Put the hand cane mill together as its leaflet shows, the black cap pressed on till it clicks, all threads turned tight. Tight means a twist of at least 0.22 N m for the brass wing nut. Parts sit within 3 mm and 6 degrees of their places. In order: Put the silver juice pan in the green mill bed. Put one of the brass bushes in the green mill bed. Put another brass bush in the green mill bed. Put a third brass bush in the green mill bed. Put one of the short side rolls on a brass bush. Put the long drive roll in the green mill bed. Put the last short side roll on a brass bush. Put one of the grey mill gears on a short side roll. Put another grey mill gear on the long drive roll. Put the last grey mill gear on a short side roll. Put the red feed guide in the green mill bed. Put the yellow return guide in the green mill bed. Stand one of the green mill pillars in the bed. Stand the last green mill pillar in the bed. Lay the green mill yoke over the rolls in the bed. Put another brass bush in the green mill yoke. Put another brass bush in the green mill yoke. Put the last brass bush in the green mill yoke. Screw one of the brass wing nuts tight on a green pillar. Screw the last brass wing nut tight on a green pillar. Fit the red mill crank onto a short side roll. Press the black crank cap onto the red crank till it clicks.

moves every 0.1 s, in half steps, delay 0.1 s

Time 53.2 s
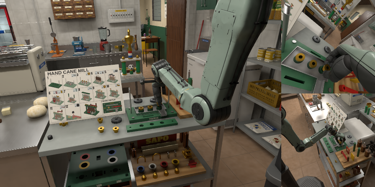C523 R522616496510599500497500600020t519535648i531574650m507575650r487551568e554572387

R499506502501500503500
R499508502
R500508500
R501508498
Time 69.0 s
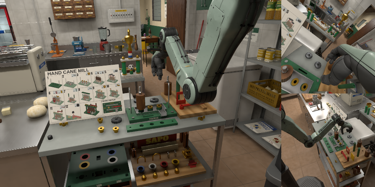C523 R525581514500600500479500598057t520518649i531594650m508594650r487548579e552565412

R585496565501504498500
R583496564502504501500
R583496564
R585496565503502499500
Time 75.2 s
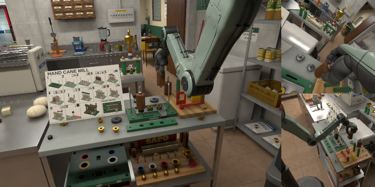C523 R525580521501600500486500599040t520525649i531585650m507586650r486552567e551561419

R434502418
R449506408
R462514406
R476534426
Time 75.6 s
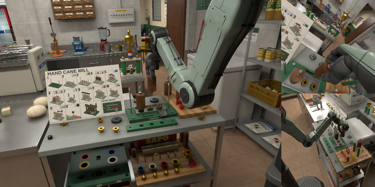C523 R512581502501600500486500599040t520525649i531585650m507585650r486552567e548567406

R487554454t502530492m500485496
R494552478
R499538495
R500524500
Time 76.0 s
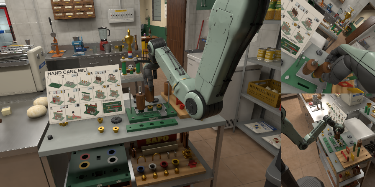C523 R509592493501600500485500599040t519525649i531585650m508586650r486552567e550571394

R501514498
R501504498
hold
hold
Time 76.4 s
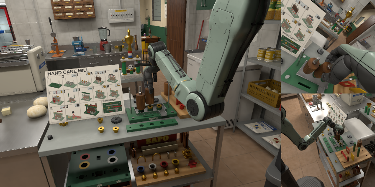C523 R509595493500600500485501599040t519525649i531585650m508586650r486552567e551571392

hold
hold
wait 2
R500498500
R499500502501502498500
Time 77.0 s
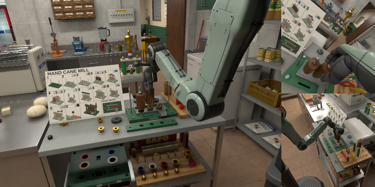C523 R509595493500600500485501599040t519525649i531585650m508586650r486552567e551571392

R497502501
R498502499501502498500
R500502500501502498500
R500504500
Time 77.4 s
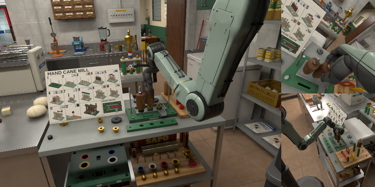C523 R509596494502600500487500599040t519525649i531585650m508586650r486552567e551571392

R500508500
R500508500
R500508500
R501508498
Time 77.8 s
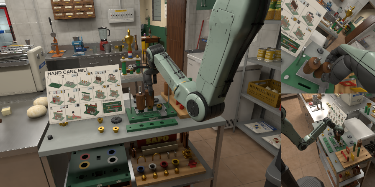C523 R509598494502600500487500599040t519525649i531585650m508586650r486552567e551571392

R501508498
R500508500
R500508500
R500506500
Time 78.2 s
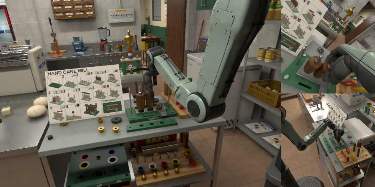C523 R509600494502600500487500599040t519525649i531585650m508586650r486552567e551571391

R501504498
hold
hold
R500500500
hold
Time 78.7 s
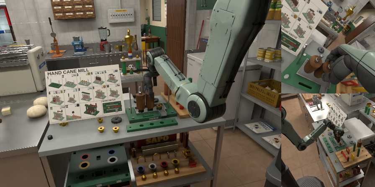C523 R509601494502600500487500599040t519525649i531585650m508586650r486552567e551571390

R500502500t501516497i499492499m500492498
Rt501500500i500500501m500499500
Rt500499500i500501500m500501500
hold
Rt499500500i500501499m500501500
Ri500501500m500501500
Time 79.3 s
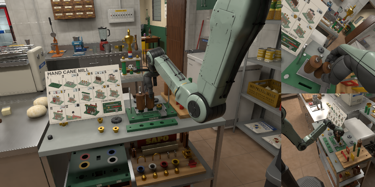C523 R509601494502600500487500599044t519523649i531587650m508587650r486552567e551571390

Rt500496500i500505500m500505500r500500501
Rt500493499i500508500m500509499r500498505
Rt500494500i500506500m500506500r500499506
Rt500498500m500503500r500499506
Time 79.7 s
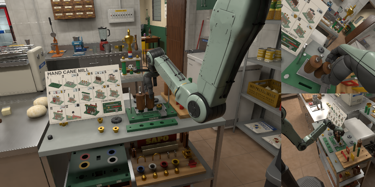C523 R509602494502600500487500599056t519518648i531593650m508594650r486551570e551571390

Rr501499506
Rr501498505
R500492500r501498505
R500478500r500499503
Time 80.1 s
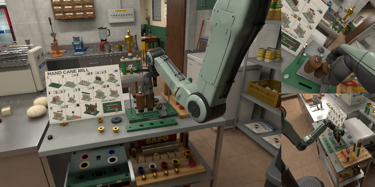C523 R509601494502600500487500599058t519518649i531594650m508595650r487549577e551571390

R502458501
R507438504
R526442519
R554464543
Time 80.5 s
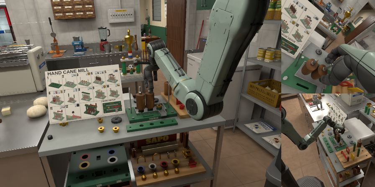C523 R510591495502600501487499599057t519518649i531594650m508595650r487549580e550571393

R568482562500498500500
R568492574
R559494582500498500500
R550494589
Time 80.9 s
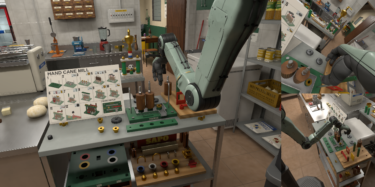C523 R525587509502600500486500599057t519518649i531594650m508595650r487549580e552568403

R544494592500498500500
R538496594
R537496593502500501500
R538496594502498501500
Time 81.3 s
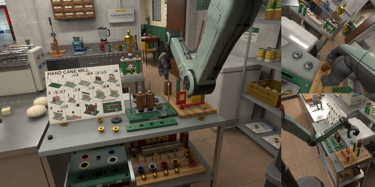C523 R534586529501600499485501599057t519518649i531594650m508595650r487549580e554561419

R534510584502498501500
R526532568
R516548544
R505552519
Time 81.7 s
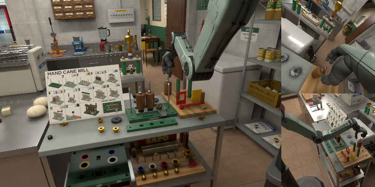C523 R542591547501600498484502599057t519518649i531594650m508595650r487549580e557552434

R499544502
R498530496
R497514498
hold
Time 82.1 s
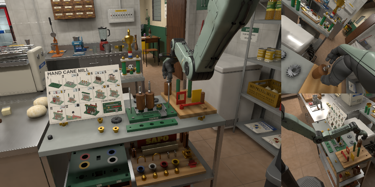C523 R542599548501600499484501599057t519518649i531594650m508595650r487549580e557551434

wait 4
R500500500
hold
hold
hold
R501510498
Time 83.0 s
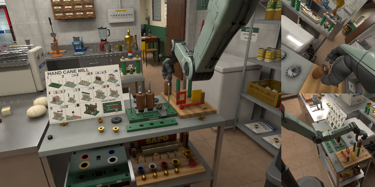C523 R542599548501600500484500599057t519518649i531594650m508595650r487549580e557552434

R501522498
R501530498501500503500
R500532500
R500528500
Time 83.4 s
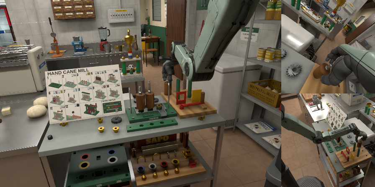C523 R542603548500600500484500599057t519518649i531594650m508595650r487549580e557552433

R498520499
R498512499
hold
hold
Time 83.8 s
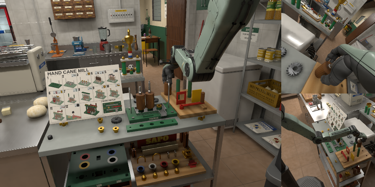C523 R542608548499600500484500599057t519518649i531594650m508595650r487549580e557552433

hold
Rt500502500i500498500m500498500
Rt500505500i500495500m500494500
hold
Rt500505500i500495500m500494500
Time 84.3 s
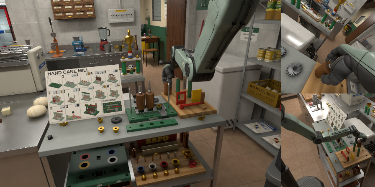C523 R542608548499600500484500599051t519520649i531591650m508591650r487549580e557552433

Rt500504500i500495500m500494500
Rt500504500i500495500m500494500
Rt500499500i500495500m500499499
R501500498t501510498i499496499m500495498r500500499
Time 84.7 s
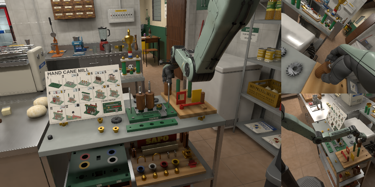C523 R542608548499600500484500599044t519523649i531586650m508587651r487549580e557552433

Rt502522495i498491498m500490496r500500496
Rt503532492i498487497m500485495
Rr500500496
Rt503530492i499485496m500484495r500500497
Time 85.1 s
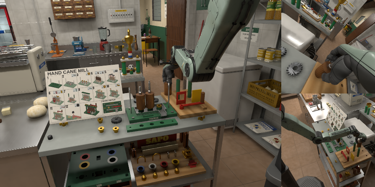C523 R542608548499600500484500599041t519525648i531585650m508586650r487549576e557552433

R499496502r500500497
R499484502r500500497
R498466499r500501497
R495444493501498498500
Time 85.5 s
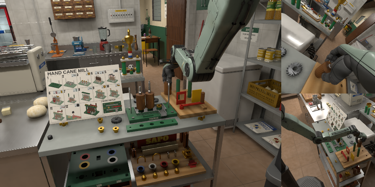C523 R542606548499600500484500599041t519525648i532585650m508586650r487549572e557552433

R489430482r500501497
R470438460500496500500
R452458435499492502500
R445480420497492501500r500501498
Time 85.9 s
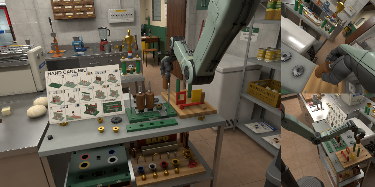C523 R537593541500600501481499598041t519525648i532585650m508586650r487550569e556554430

R447492412498492499500
R454498404500490500500
R462500402499490502500
R473500399497490501500
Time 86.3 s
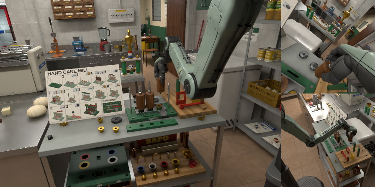C523 R527592522500600501475499597041t519525648i532585650m508586650r487551567e553563415

R481502401497490501500
R486502411497492501500
R490504425497494501500
R496510451498496499500
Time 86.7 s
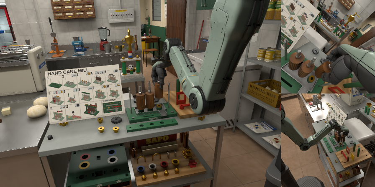C523 R523592501500600501469499595041t519525648i532585650m508586650r487551567e555570399

R498516476
R498514492499498502500
R498510499
R500506500
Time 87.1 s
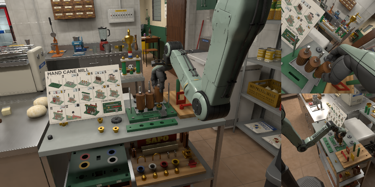C523 R522596496499600501467499594041t519525648i532585650m508586650r487551567e556571392

R501500498498500499500
hold
hold
hold
hold
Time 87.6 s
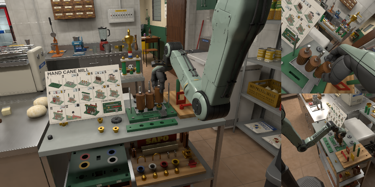C523 R522596496500600500467500594041t519525648i532585650m508586650r487551567e556571392

hold
R500500500
R499504502501504498500
R499506502
R500508500500502500500
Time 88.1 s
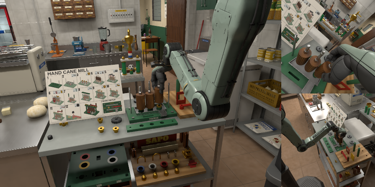C523 R522597497501600500468500595041t519525648i532585650m508586650r487551567e556571392

R501508498
R501508498
R500508500
R500508500
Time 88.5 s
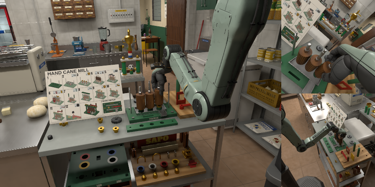C523 R522599497500600500469500595041t519525648i532585650m508586650r487551567e556572391

R500506500
R500506500
R500508500
R501508498
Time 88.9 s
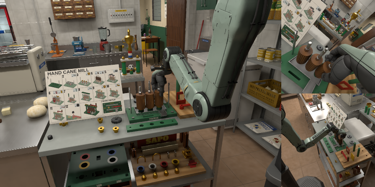C523 R522601497500600500469500595041t519525648i532585650m508586650r487551567e556572391

R501506498
hold
R498500499
hold
